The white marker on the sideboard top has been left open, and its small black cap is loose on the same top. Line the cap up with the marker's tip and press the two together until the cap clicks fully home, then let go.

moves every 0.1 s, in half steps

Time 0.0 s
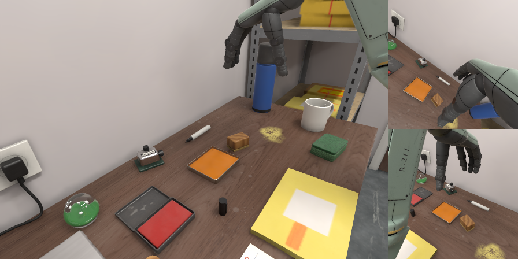C530 R533535380500600500424500565115t519487648i527625649m505626650r484626645e606543334

hold
Rm500498500
Ri497500500m500477498r500488501
Ri495500500m501448482r500451492
Ri493500499m502436455r502430465
Rm502454450r503441438
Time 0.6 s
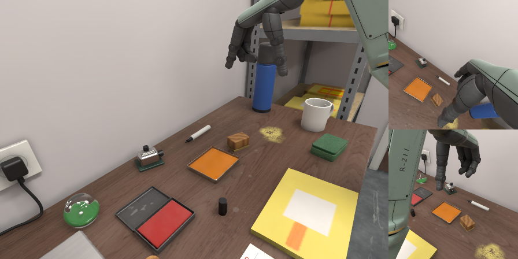C530 R533535380500600500424500565086t519487647i521622649m506562618r484562623e606543334

Rm502481465r503473445
R500500500
Rm500498492r500500491
Rm500500494
R500504500m500500496
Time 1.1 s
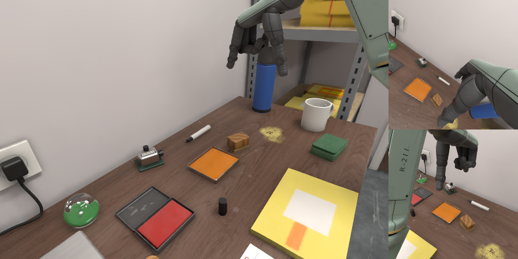C530 R533535380500600500424500565081t520487647i520621650m508552590r486548580e606543334

R500516500e500516500
R500532500e500534500
R500546500e502544499
R500550500e503546498
R500546500e503544498
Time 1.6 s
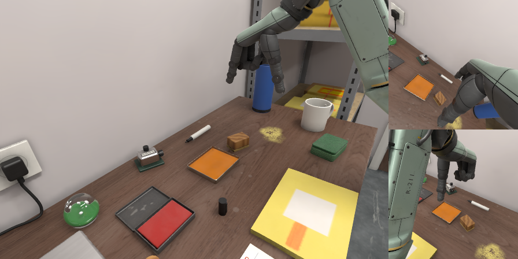C530 R533546380500600500424500565081t520487647i520621650m508553590r487548580e606552334

R500540500e500540500
R500538500e500540500
R500538500e500540500
R500538500e500538500
R502536499e500538500
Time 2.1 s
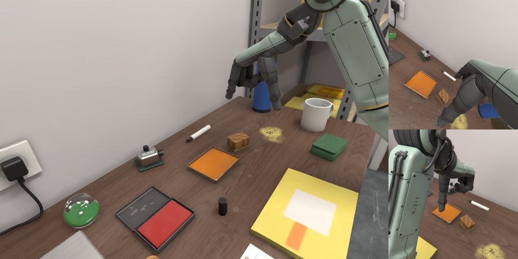C530 R533557380500600500424500565081t520487647i520621650m508553590r487548580e606563334

R502530499e497534502
R500516500e494522505
hold
hold
hold
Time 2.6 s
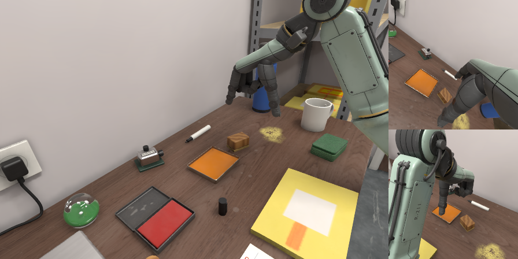C530 R533559380500600500424500565081t520487647i520621650m508553590r487548580e605568334

hold
R490508507503500498500t500501500i499500500
R479514515505500496500t500504501i500497500
R474516519506500495500t500507501i500494500
R473518520508500494500t500509501i500491500
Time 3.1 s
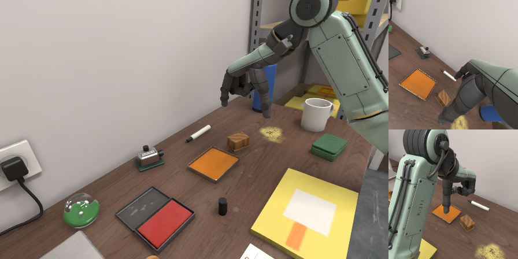C530 R529562384503600504424500565072t520493649i520615650m508553590r487548580e604567334

R468522524510500493500t500510500i500490500
R463526527510500493500t500510500i500490500
R460526529511500492500t500511500i500490497
R458526531511500492500t500510499i500490491
R458528531511500492500t500510495i501490486
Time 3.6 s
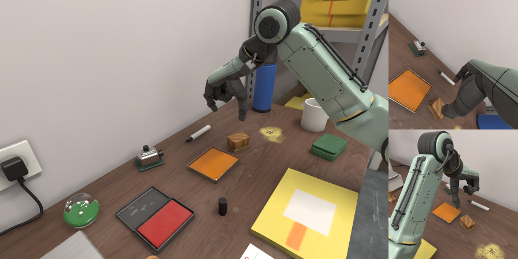C530 R518569392512598513424501565046t520509648i520597644m508553590r487548580e599562334

R460528529512500493500t500511487i502491484
R460526529512500493500t501511482i502491489
R458526531512500493500t502508485i502491495
R458528531511498492500t502508492i501497499
R460528529511498492500t501504498i501496500
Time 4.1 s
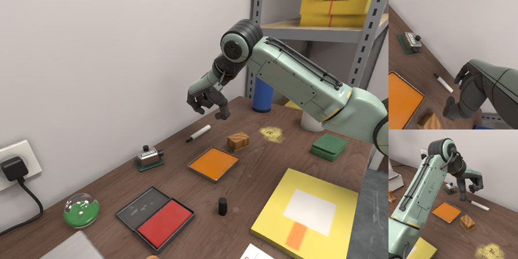C530 R507577401521595522424501565025t522525629i523585630m508553590r487548580e592554335

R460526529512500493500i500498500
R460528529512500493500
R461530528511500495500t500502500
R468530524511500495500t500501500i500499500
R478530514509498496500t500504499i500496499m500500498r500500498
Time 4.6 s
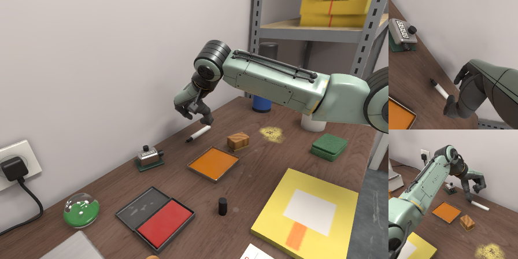C530 R498585409528591531424501565021t522527629i523582630m508553590r487548580e585541336

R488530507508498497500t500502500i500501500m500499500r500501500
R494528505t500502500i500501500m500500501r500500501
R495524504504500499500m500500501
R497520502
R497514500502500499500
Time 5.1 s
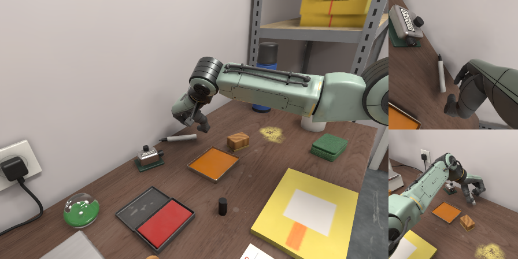C530 R497592410530589535424500565018t522530629i523583630m508552590r487548580e582537336

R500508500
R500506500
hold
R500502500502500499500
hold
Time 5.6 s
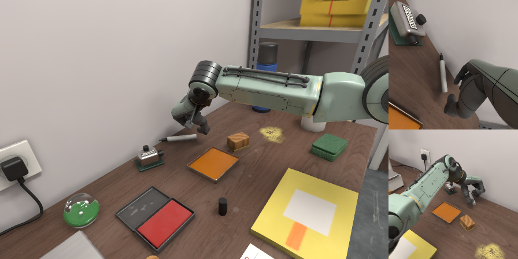C530 R497593410531588536424500565018t522530629i523583630m508552590r487548580e582536336

hold
hold
R498494501498506507500
R493490500494512512500
R490486500490518517500
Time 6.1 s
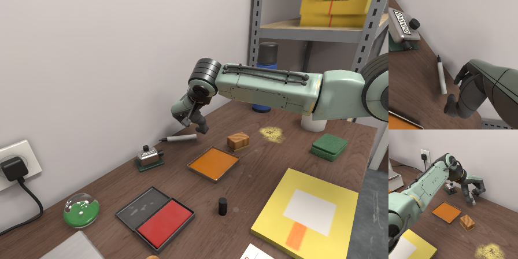C530 R495592410527591531428498570018t522530629i523583630m508552590r487548580e582535336

R487484499486524522500
R487484499488526524500
R487482499488524524500
R489484498488524524500
R489486498488524524500
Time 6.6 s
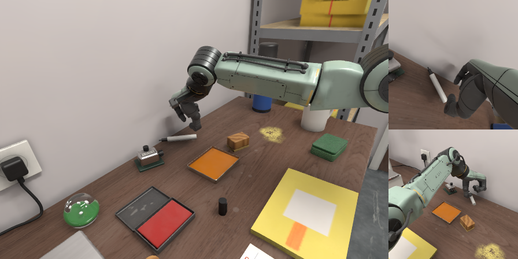C530 R491587409511598515448493585018t522530629i523583630m508552590r487548580e581532338

R490490500488524524500
R493498500488526524500
R496506501488526524500
R498512501488524524500
R502520503488524524500
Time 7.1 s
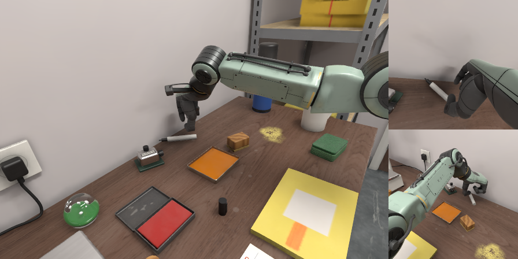C530 R489589409490599503472494596018t522530629i523583630m508552590r487548580e583535339

R504524502486524522500
R503520500489520518500
R503518500492516516500
R503512500495510511500
R503508500498506507500
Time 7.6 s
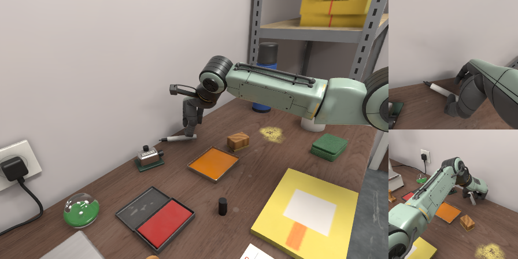C530 R489593409475597498488499599018t522530629i523583630m508552590r487548580e587542339

R500502500498504504500
hold
R500500500
hold
hold
R502510499t500502500i500499500
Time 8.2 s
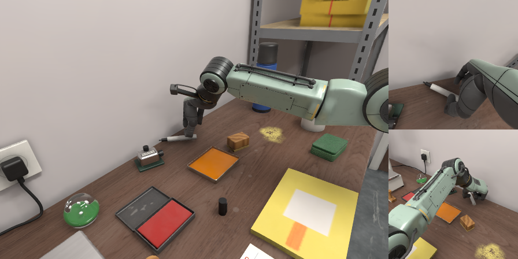C530 R489594409474596497489500599018t522530629i523583630m508552590r487548580e587542339

R502520499r500500499
R499530498t500505499i500496499m500500497r500500498
R499532498t500500499i500499500m500501500r500501500
R502528499t500502499i500497499m500500499r500500499
R500520500t500499501i500500501m500500502r500500501
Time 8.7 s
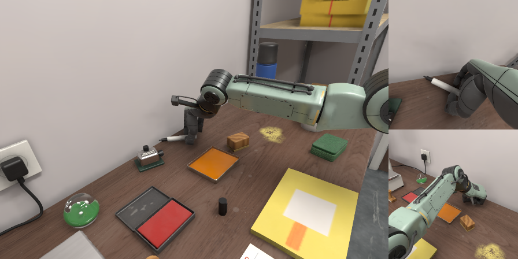C530 R489602408474597497489500599014t522533628i523580630m508553589r487549579e587542339

R500514500t500500501i500499500m500500501
R500508500t500499501i500501501m500500501
Rt500499500
R500506500
hold
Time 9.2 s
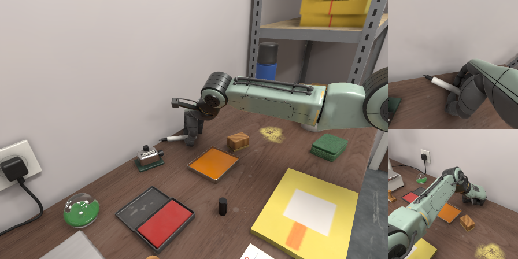C530 R489603408474596497489500599014t522533628i523580630m508552589r487548580e587542339

Rt500499501
Rt500501500i500499500
Rt500504500i500495500
hold
Rt500504500i501495500
Ri501495500
hold
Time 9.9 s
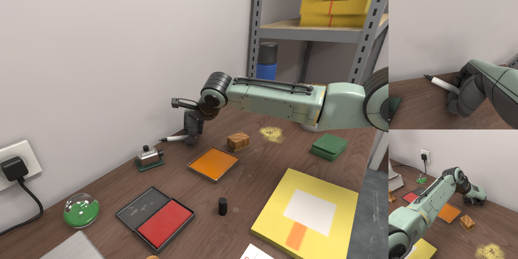C530 R489603408474596497489500599007t523537628i524573630m508552589r487548580e587542339

Rt499502500i500495500
Rt499503500i500495500
Rt500499501i500499500
Rt500500499i500499499m500500498r500500498
R502504499m500500496r500500496
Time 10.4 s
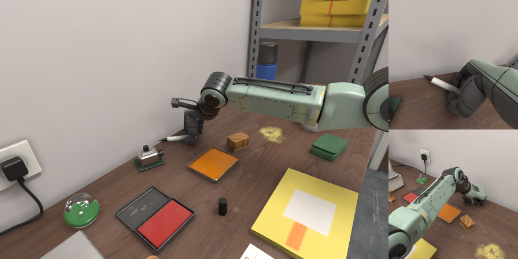C530 R489603408474596497489500599005t523538628i524571631m508552589r487548579e587542339

R502494499t500502500i500497499
R502480499t500503500m500500496r500500496
R504464502500496500500m500500496r500501497
R508458504499490498500
R517472510499480498500
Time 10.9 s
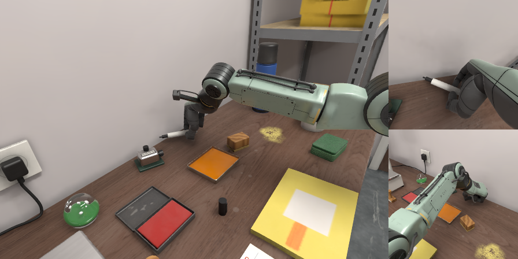C530 R490596409474597496486500599004t522538628i524570631m508553582r487549573e588544339

R525490514500470500500
R529502513500466500500
R529500513500466500500
R529498513500466500500
R529500513498466501500
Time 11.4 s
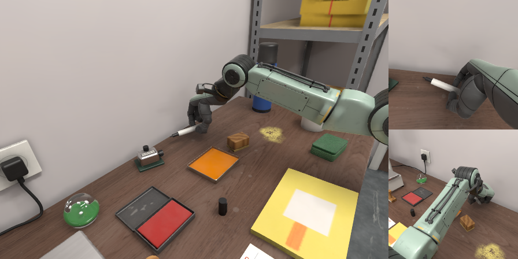C530 R498595412477597489456500590004t522538628i524570631m508552582r487549573e597553344

R528500514498466501500
R528500514500464500500
R528500514500464500500
R527502513498468501500
R521516509498476501500r500500499
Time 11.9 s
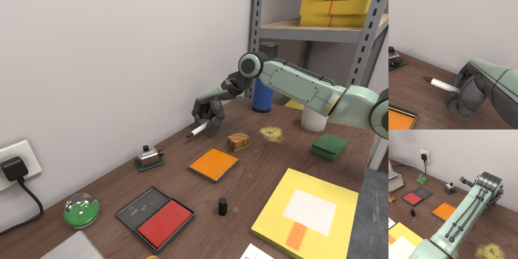C530 R505595415482597482429500571004t522538628i524570631m508552582r487549573e604554351

R514532505500486500500
R505534504500494500500m500500499
R500526500
R500514500
R502506499
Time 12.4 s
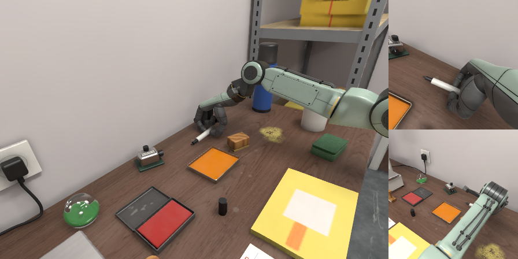C530 R507602416483597481424500566004t522538629i524570631m508552581r487549572e606555352

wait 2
Rt500502499i500499499m500500501
Rt500501500i500499500m500500501
R500500500t500499500i500501500m500500499
Rm500500499
Rt500499500i500501500
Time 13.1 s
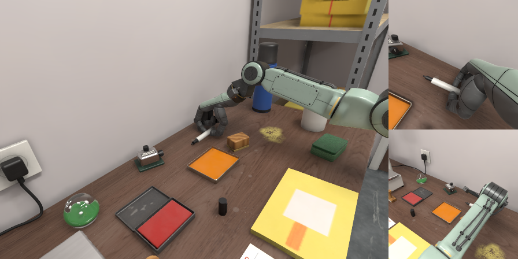C530 R507602416483597481425500566006t522537629i524571631m508552581r487549572e606555352

Rt500498500i500501500
Rt500496500i499503499
Rt500493500i499508500m500500503r500500502
Rt500492501i499511500m500500506r500499504
Rt500496500i499508500m500500506r500499505
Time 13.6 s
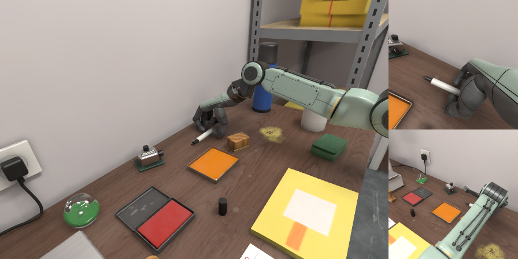C530 R507602416483597481425500566019t522529629i523581631m508552585r487549575e606555352

Rm500500505r500499505
Rt500501500r500500503
Rm500500502
R500494500t500501500r500500501
R500488500
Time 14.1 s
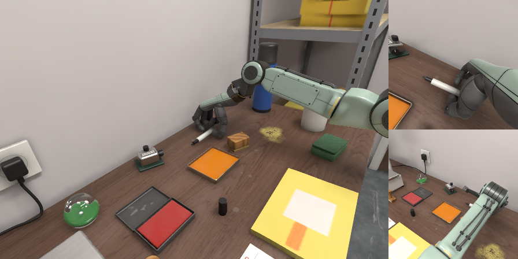C530 R507602416483597481425500566019t522529629i523583630m508552589r487548579e606555352

R500478500
R500474500
R500482500
R500494500
hold
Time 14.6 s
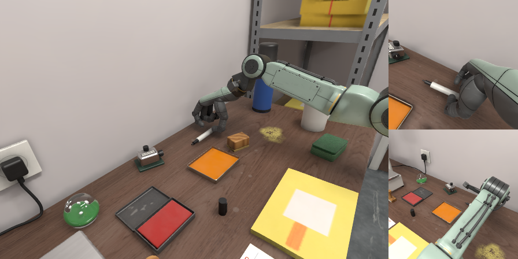C530 R507597416483597481425500566019t522530629i523583630m508552589r487548580e605554352

hold
R495494494505500494500
R492486489513498488500
R485478483520498483500
R483474480525500480500
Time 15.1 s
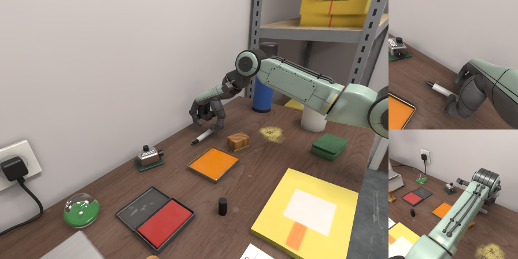C530 R505594414493599492424500565019t522530629i523583630m508552589r487548580e602553350

R482472479528500477500
R483472480527500476500
R483472480527500476500
R482474479528500477500
R483482480528500477500
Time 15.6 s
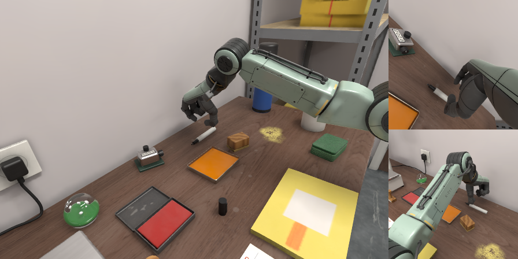C530 R501587409515597517424500565019t522530629i523583630m508552589r487548580e592549341

R487494482527500476500
R491510487527500476500
R492522493526498478500
R495528494521498482500
R496524495518500487500
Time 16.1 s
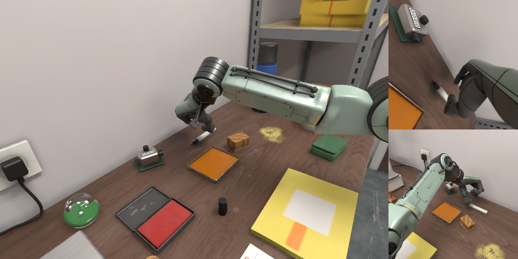C530 R500590408534586538424501565019t522530629i523583630m508552589r487548580e585544333

R499518498513500491500
R499514498508500494500
R500506500505500496500
R500502500
hold
hold
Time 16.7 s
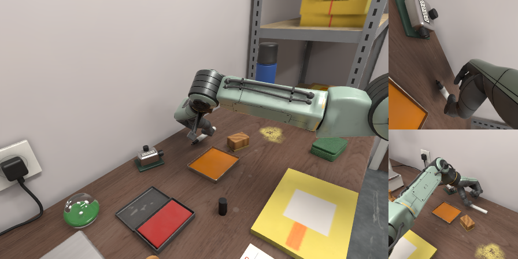C530 R500593408537582543424500565019t522530629i523583630m508552589r487548580e583542331

R502510499500498500500t500502500i500498500
R504520499t500501500i500499500
R506528498500498500500t500502499i500497499m500500497r500501497
R504530499500498500500t501500500i500499500m500500501r500501500
R502526499t500501499i500498499m500500499r500500499
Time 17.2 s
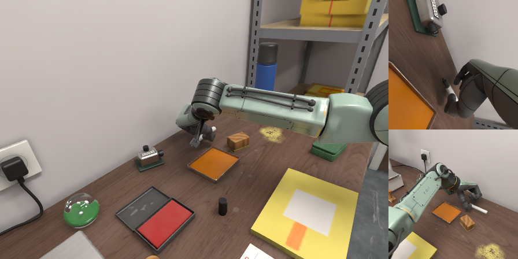C530 R501598407537582544423500564016t522531628i523580630m508552588r487549578e584545331

R500520500t500500501i500500501m500500502r500499502
R500514500t500501500i500499500m500501500r500500501
R500508500i500500501m500500501r500500501
Ri500501500
R500506500
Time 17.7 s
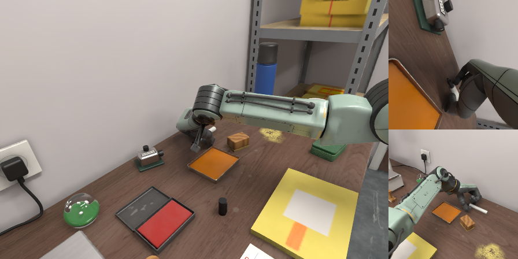C530 R501601407536582544423500564015t522532628i523580630m508552590r487549580e584544331

hold
Ri500501501
Rt500501500i500500501
Rt500505500i500496501
hold
R502506499i501496501
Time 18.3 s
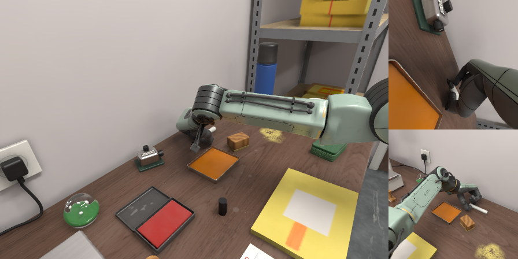C530 R501601407536582544423500564009t522536628i523578630m508552590r487548580e584544331

Ri501495500
Rt500501500i501495500
Rt500502500i501495500
Ri500495500
Rt500503500
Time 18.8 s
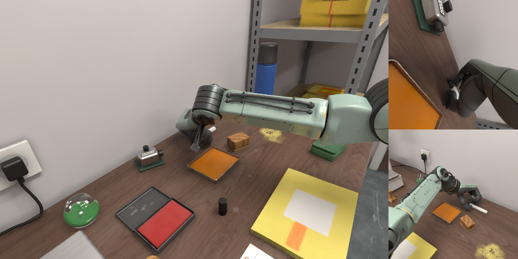C530 R501601407536582544423500564004t522539628i524572630m508552590r487549580e584544331

Rt500498500i500500501
Rt500500499i500499499m500500499r500500499
Rt500502499i500497499m500499496r500500496
R503504500
R503492500m500500496r500500496
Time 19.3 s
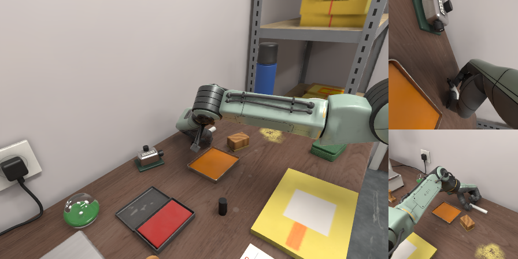C530 R501601407536582544423500564003t522539628i524571630m508551586r487549576e584544331

R503476500498500501500t500503499i500497499m500500496r500500497
R500462503491502509500t500502499i500498499m500500496r500500497
R500458503485504516500i500498500m500500497r500501497
R500464503481506521500m500501498
R500472503479506525500t500502500m500501500r500501500
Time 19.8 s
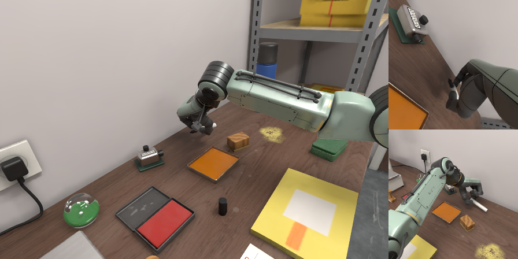C530 R500592407526591533425497566004t522539628i524571631m508552581r487550572e587547333

R498474504477506526500
R500476503476506528500
R501476504476506528500
R501478502476506525500
R501478502476506525500t501503499i501497499
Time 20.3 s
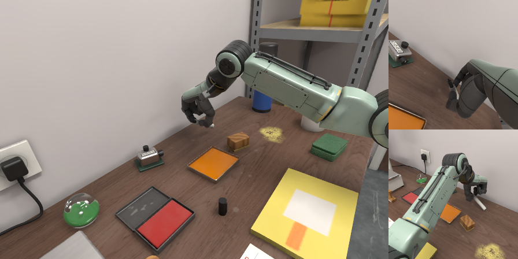C530 R499586407502599511430494571004t522539629i524571631m508553582r487550573e593552339

R502480503477506526500
R504480505477506526500
R504482505477506526500t500503499
R505484504477506526500
R505486504477506526500
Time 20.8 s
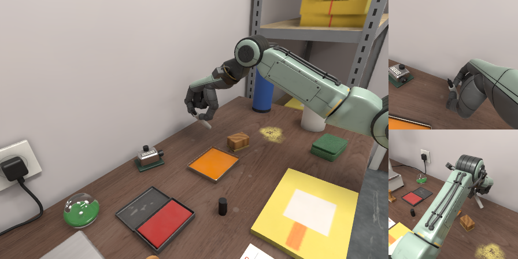C530 R499581407476597490437493577004t522539629i525570631m508553582r487550573e600556344

R506488505476506528500
R508492507474506526500
R509494509476506525500
R510496507477506526500
R513502508477506526500
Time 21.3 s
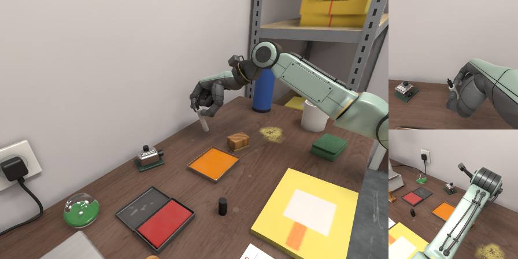C530 R500578408452583471443495582004t522539629i525570631m508553582r487550573e608561347

R513502511477506526500
R514506512477506526500
R514510512477506526500
R515514511479506523500
R513510511486504518500
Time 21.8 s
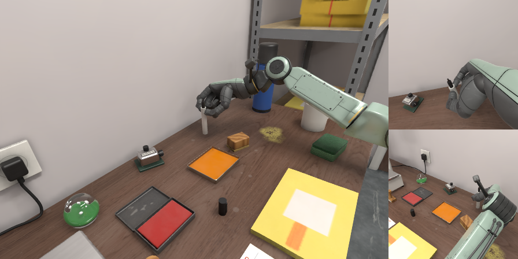C530 R503580411433563460448499585004t522539629i525570631m508553582r487550573e616567348

R509508506491502511500
R505506504493502508500
hold
R500502500498500501500
R500500500
